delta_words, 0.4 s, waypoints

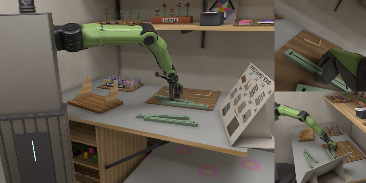R 205 531 1539, -6 100 5, 61 0 79, 31, tips 15 24 124, 23 69 125, 6 70 125, -10 40 66. Base. Camera 559, -1 30 95, 100 3 0

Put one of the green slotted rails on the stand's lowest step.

R left 1 up 1 near 1 tipaway 0 close 9t500504500i500495500m500495500r500500500 B500500500
